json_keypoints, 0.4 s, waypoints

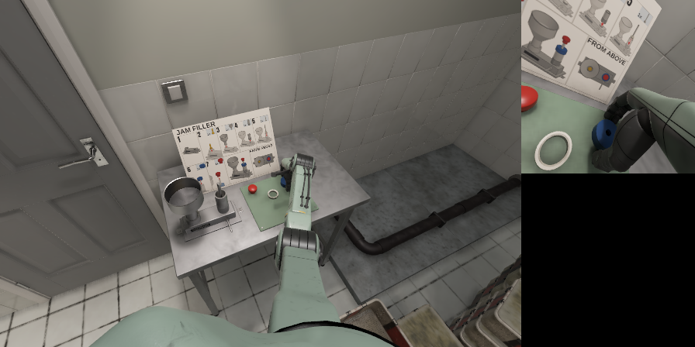R 668 464 27, 0 0 -100, 66 75 0, 68, tips 20 13 149, 31 100 150, 8 99 150, -13 49 80. Base. Head 45 48. Camera 86 55 853, 48 47 -74, 70 -71 0
{"arm": {"points": [667.7, 463.8, 146.9, 638.5, 431.1, 26.9, 696.7, 496.7, 26.9], "thumb": [19.6, 12.7, 148.7], "index": [31.1, 99.8, 150.2], "middle": [7.9, 99.4, 150.0], "ring": [-13.4, 48.8, 79.6]}, "base": [0.0, 0.0, 0.000], "head": [0.779, 0.837]}

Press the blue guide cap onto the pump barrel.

{"arm": {"points": [667.3, 463.7, 147.1, 641.9, 435.1, 27.0, 693.0, 492.7, 27.2], "thumb": [19.6, 19.7, 148.7], "index": [31.1, 94.8, 150.2], "middle": [7.9, 94.5, 150.1], "ring": [-13.3, 48.8, 79.7]}, "head": [0.777, 0.837]}
